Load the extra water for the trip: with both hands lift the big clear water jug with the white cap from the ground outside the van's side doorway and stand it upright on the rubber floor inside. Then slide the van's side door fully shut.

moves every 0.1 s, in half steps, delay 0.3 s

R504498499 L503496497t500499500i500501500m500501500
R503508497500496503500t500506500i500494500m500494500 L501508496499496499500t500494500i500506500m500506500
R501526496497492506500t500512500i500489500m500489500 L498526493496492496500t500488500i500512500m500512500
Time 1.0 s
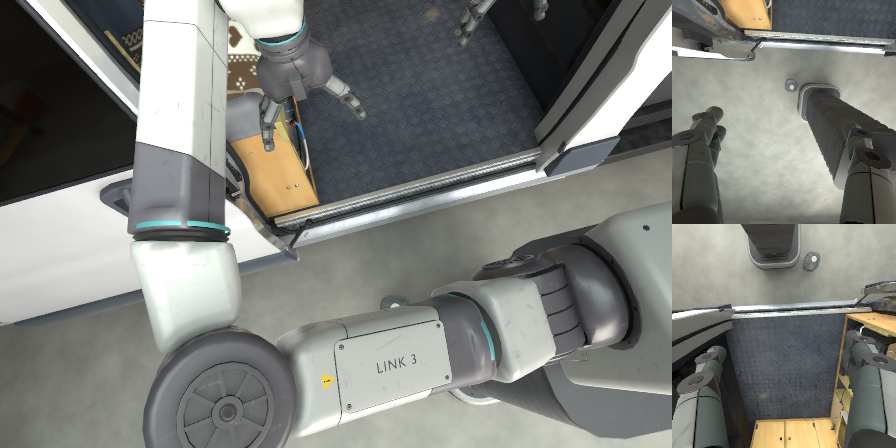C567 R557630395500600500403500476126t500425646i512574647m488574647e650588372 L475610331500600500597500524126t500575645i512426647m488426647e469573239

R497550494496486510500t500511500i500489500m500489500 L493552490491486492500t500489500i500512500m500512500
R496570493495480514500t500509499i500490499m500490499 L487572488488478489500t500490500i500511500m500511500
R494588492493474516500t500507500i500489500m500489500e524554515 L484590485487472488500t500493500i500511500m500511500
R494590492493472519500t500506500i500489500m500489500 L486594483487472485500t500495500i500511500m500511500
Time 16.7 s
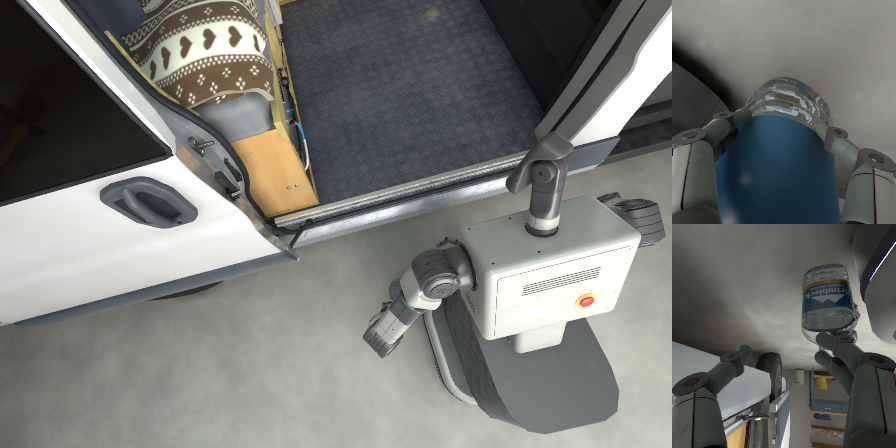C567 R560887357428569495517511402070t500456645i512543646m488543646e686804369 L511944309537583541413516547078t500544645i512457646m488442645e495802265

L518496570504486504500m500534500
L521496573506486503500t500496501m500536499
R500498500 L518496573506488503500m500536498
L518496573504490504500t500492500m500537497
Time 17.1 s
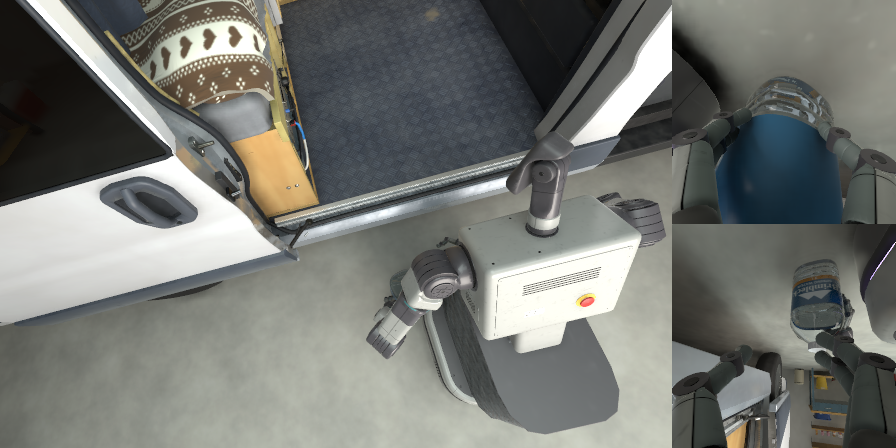C567 R559887357428569495517511402070t500456645i512543646m488543646e686804369 L514944317533584544410514541080t500547645i512457646m488444646e497803264

L517496575504492504500t500490500m500537496
L517496575506494503500t500488500m500537496
L515496568506496503500t500485500m500537496
L515496556504496504500t500482500m500537496
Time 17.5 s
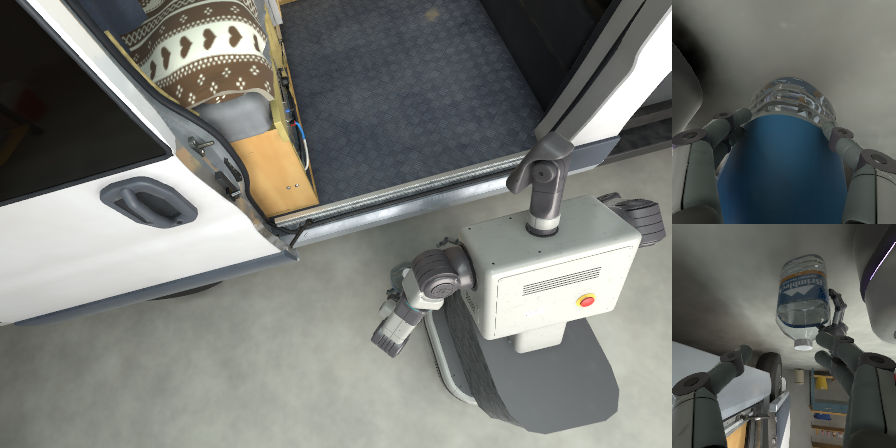C567 R559887357428569495517511402070t500456645i512543646m488543646e686804369 L517944326529584546408512537082t500552646i512457646m488450646e501806265

L511496535t500479499
L506498517506498503500t500477499m500537495
L493496487506500503500t500475499
L481488462504506504500t500473498
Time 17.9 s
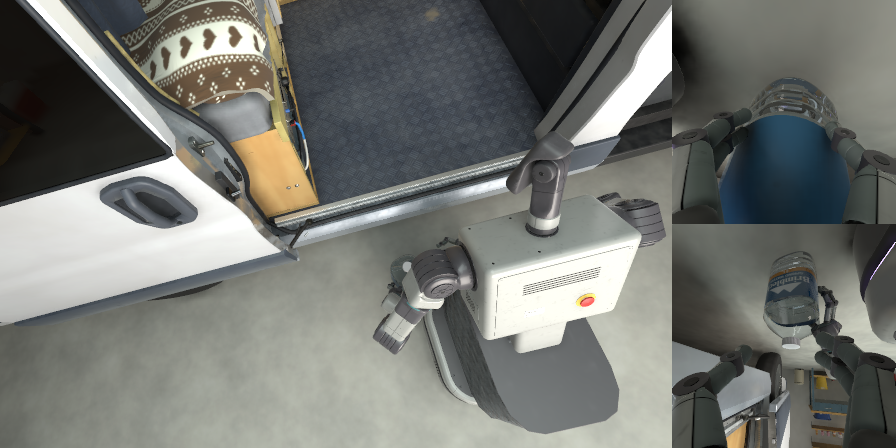C567 R559887357428569495517511402070t500456645i512543646m488543646e686804369 L519944333527584547407510536082t500555645i512457646m488454646e502807267

L468478467503516506500t500478497m500529494
R500496500 L462472488504526507500t500497499m500515496
L468472505506534506500t500511502m500491503
R501498499 L473474513506536506500t500514502m500476505
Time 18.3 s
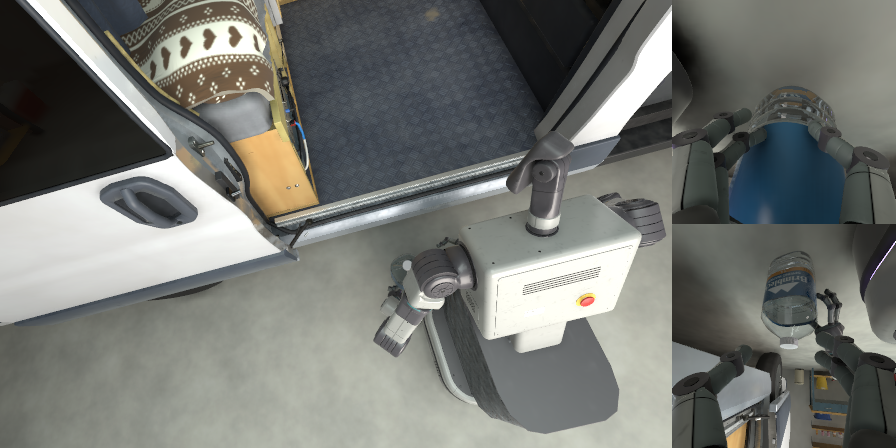C567 R560887357428569495517510402070t500456645i512543646m488543646e686804369 L516943328528583548409508540047t500532644i512457646m488478644e503806265

R501498499 L476478519504536507500t500511501m500473504
L476478522504536507500m500481501
L475478523506536506500
L476480522504536504500m500495500e452482550
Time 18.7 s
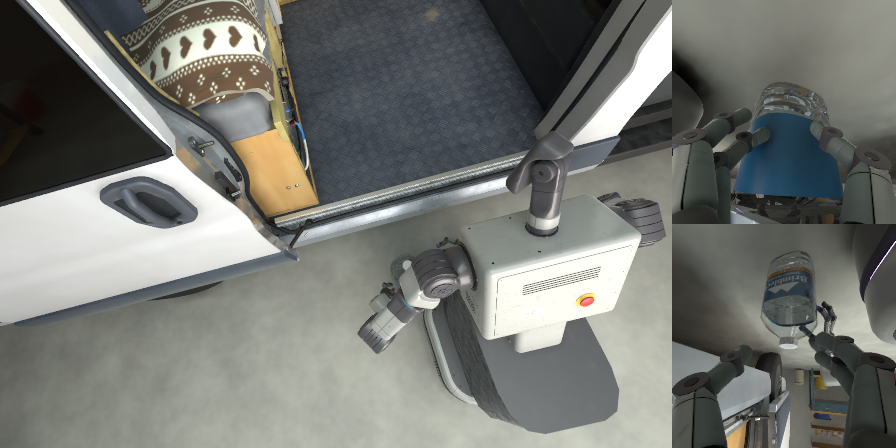C567 R559887357428569495517510402070t500456645i512543646m488543646e686804369 L510938330536583543421502561059t500540645i512457646m488472646e490801268

L476480525504536504500e454482553
L476478525506536506500
L476478525506536506500
L478480526506536506500
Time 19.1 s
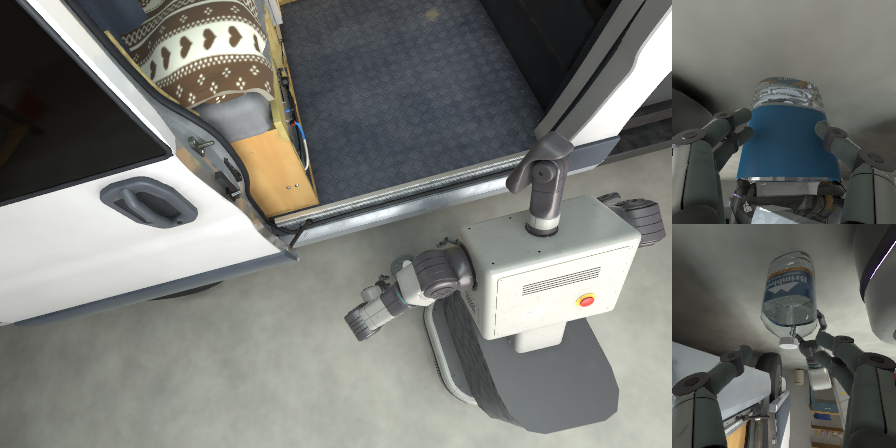C567 R559887357428569495517510402070t500456645i512543646m488543646e686804369 L505934335543583535441496581069t500543645i512457646m488458646e480798276

L481480526506534506500
L482482524503530506500
L483484520503526506500
L489486514503520503500
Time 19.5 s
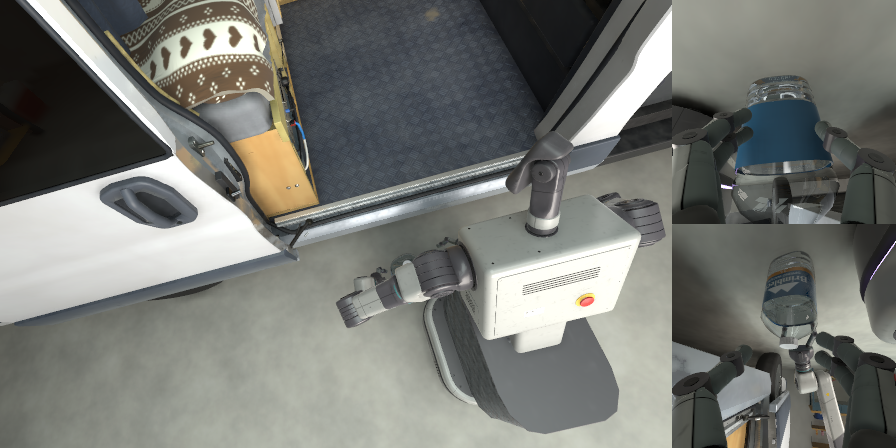C567 R559887357428569495517510402070t500456645i512543646m488543646e686804369 L500930341548584527465490593070t500544645i512457646m488457647e473794286

L496490507
L497494503500504500500
hold
hold
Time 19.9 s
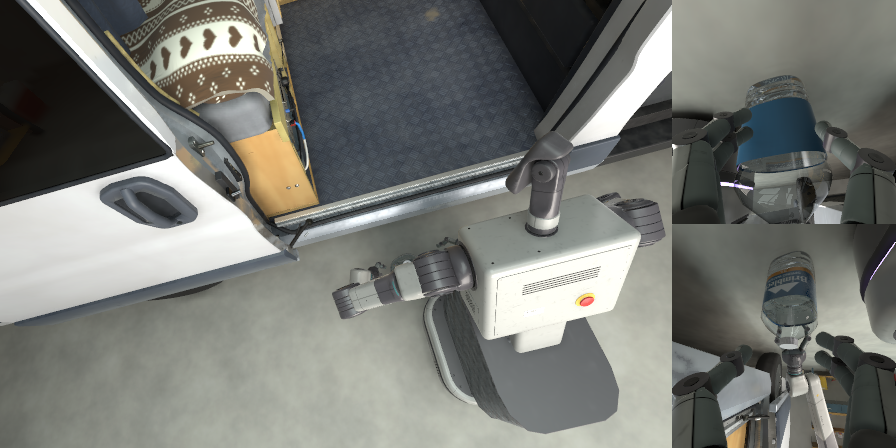C567 R559887357428569495517511402070t500456645i512543646m488543646e686804369 L497927344549585520482487598070t500544645i512457646m488457647e469792292

R494512494500498500500 L503498500500498500500
R487530488499496499500 L504498501
R483544483499494499500 L506498503500498500500
R480552483499492499500 L506496503497496500500
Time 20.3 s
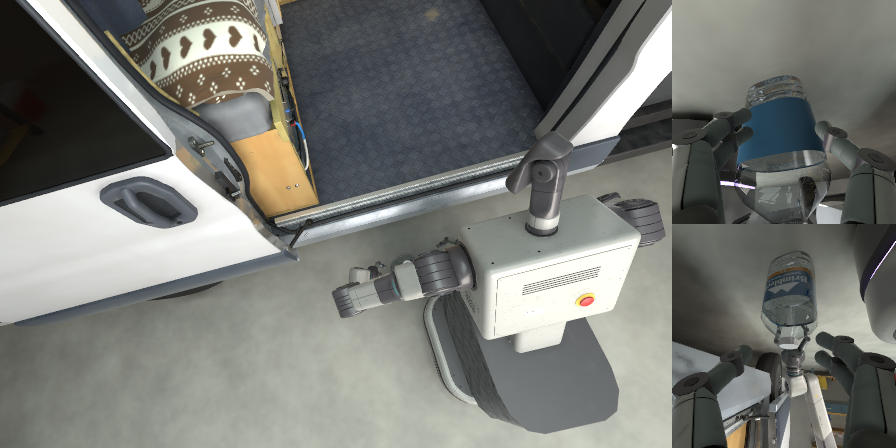C567 R559887357428569495517511402070t500456645i512543646m488543646e686804369 L497927345550585520483487598070t500544645i512457646m488457647e469792293

R478554485497492497500 L506496503497496500500
R480556486497492497500 L506496503497496500500
R481558490499494499500 L509496503
R484558490497494500500 L507496504497496500500
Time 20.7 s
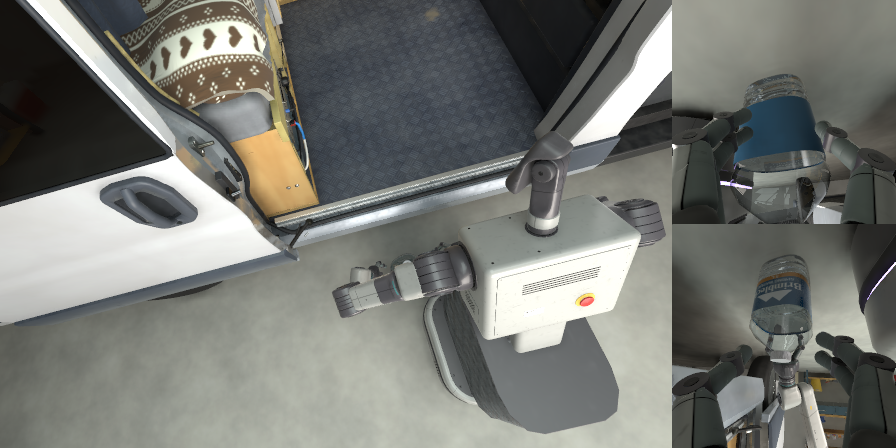C567 R556896354429570491521509403070t500456645i512543646m488543646e679808367 L498928345549585520481488598070t500544645i512457646m488457647e469792293

R486558495 L507498504497496500500
R489554500500498500500 L507498504497496500500
R493546504501498499500 L507496501
R495536509 L507496501500498500500
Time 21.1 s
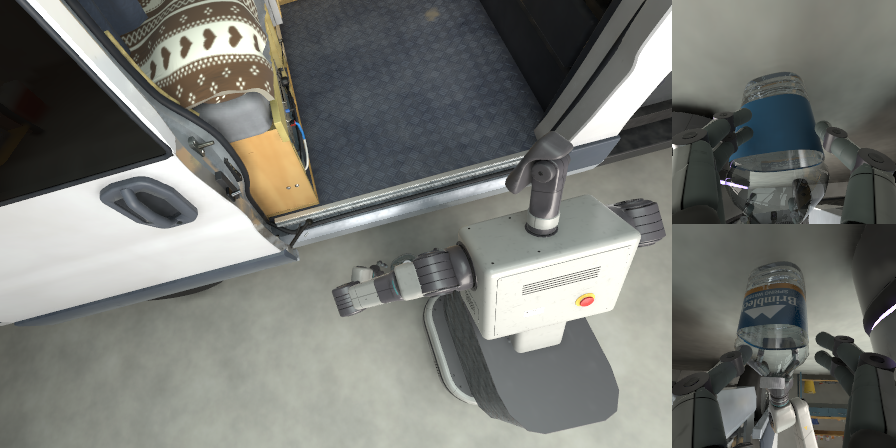C567 R551911352430570485527507404070t500456645i512543646m488543646e668812364 L499928346549585519478491597070t500544645i512457646m488457647e469792294

R495532509 L507498501499496499500
R493530507500500500500 L509498503497496500500
R489526506 L509496505497496500500
R482520507 L513496504497496500500
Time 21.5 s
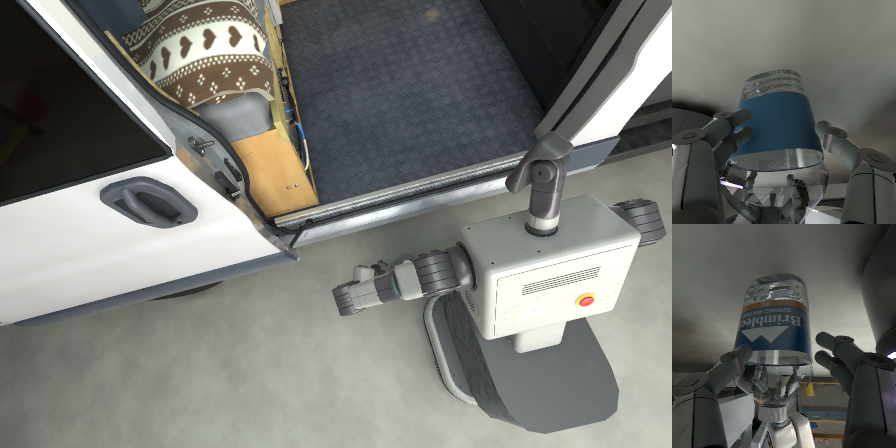C567 R549922353431571485528507404070t500456645i512543646m488543646e659814359 L501928346549585519476492597070t500544645i512457646m488457647e469792294

R473512505 L518496504
R469502501 L524496507499498499500
R469496495 L527496509m500503500
R470492494 L531494511500496497500
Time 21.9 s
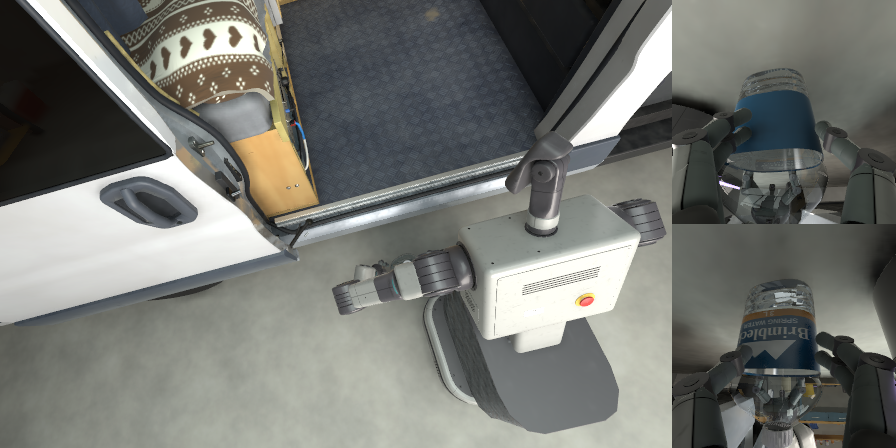C567 R546928355431570485528506404070t500456645i512543646m488543646e651816355 L502928347548586518473494596071t500544645i512457646m488455646e469792295

R469484492 L540492511m500509501
R469478489m500493501 L547492512m500511501
R469478486t500503500i500498500m500494501 L541492515m500515501
Rt500507500i500495500m500492501 Lm500518501
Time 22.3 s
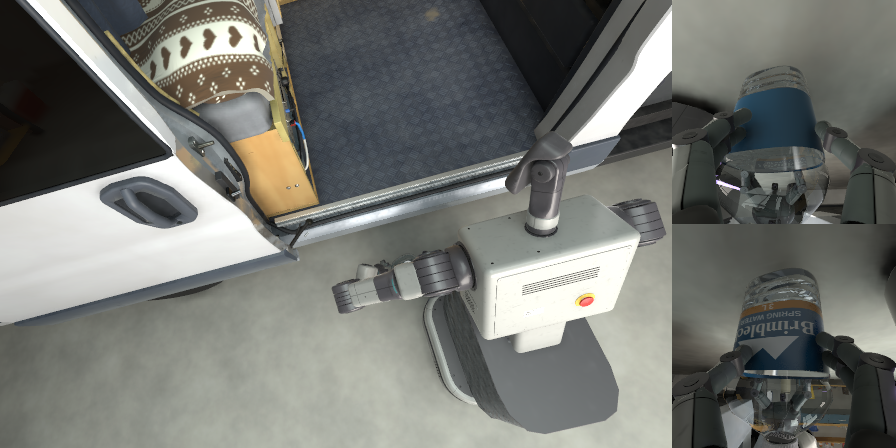C567 R541928354432571484528506404074t500456645i512543646m488550646e643815353 L504928346547586517474495596074t500544645i512457646m488448646e469792296

L530494515m500520501
R471482486 Lm500522501
R470480485 L529494514m500524500
R466474484 L538490512m500525500
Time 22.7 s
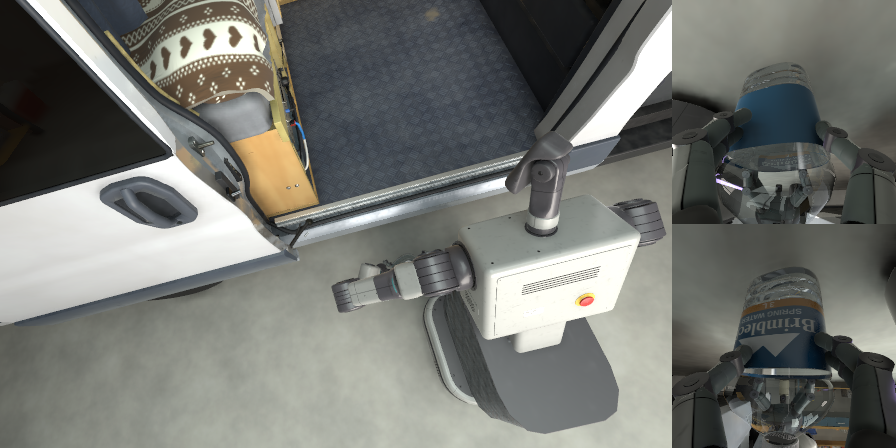C567 R540928354433572484530507405073t500456645i512540646m488552645e643815355 L506928346547587516475495597075t500544645i512457646m488447646e468791297

R460466481t500504500i500501500m500491502 L548484508m500527500
R451452476497508506500t500503500m500492502 L543470510503494494500m500526499
R443434470496512507500t500502500i500502500m500493502 L533456515501500493500m500525499
R434420465496516507500i500501500 L519442518501506493500m500525498
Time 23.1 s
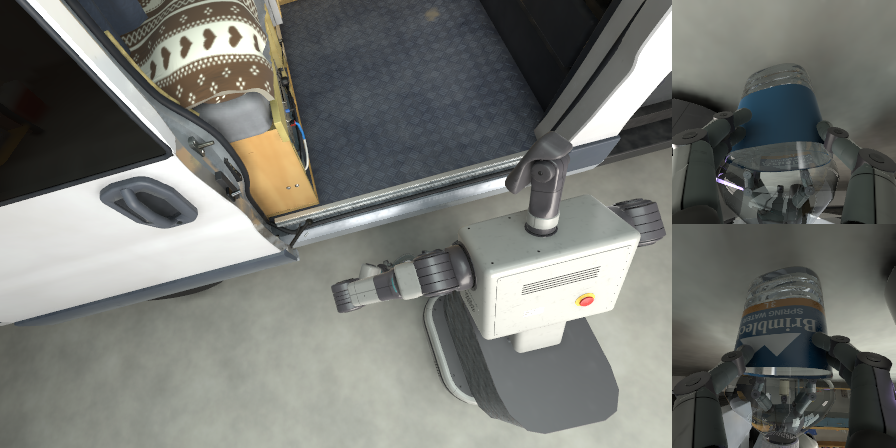C567 R540927355433573485530507405071t500457645i512538646m488553645e644814356 L507927346547587516475495597075t500546645i512457646m488451646e468791296

R430416460497518509500t500509500i500498500m500488501 L510434515503514491500t500492500m500526497
R428420456499518510500 L503438511503518491500t500490501
R431426459499516510500 L504446510501520490500t500489501
R437436464499512510500 L510456510501518493500t500487500e486478520
